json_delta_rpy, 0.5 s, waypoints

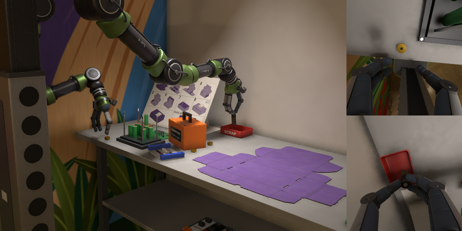R 817 -216 923, 12 0 -99, -98 16 -12, 9, tips 0 -14 143, 12 12 146, -12 13 146. L 302 120 857, -1 0 -100, 1 -100 0, 50, tips 0 34 146, 12 -33 147, -12 -33 147. Base. Camera -584 -1236 1285, 68 70 -22, 72 -70 1

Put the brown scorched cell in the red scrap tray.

{"right": {"position": {"x": -0.5, "y": -0.3, "z": -33.2}, "rotation": {"roll": 0.0, "pitch": -0.6, "yaw": 0.0}, "grip": 0.00, "thumb": {"thumb_x": 0.0, "thumb_y": 26.1, "thumb_z": -14.0}, "index": {"index_x": 0.0, "index_y": -25.0, "index_z": -13.0}, "middle": {"middle_x": 0.0, "middle_y": -23.9, "middle_z": -12.0}}, "left": {"position": {"x": 0.1, "y": 0.1, "z": -0.1}, "grip": 0.39, "thumb": {"thumb_x": 0.0, "thumb_y": 0.6, "thumb_z": -0.1}, "index": {"index_x": 0.0, "index_y": -0.3, "index_z": 0.0}, "middle": {"middle_x": 0.0, "middle_y": 0.0, "middle_z": -0.1}}}
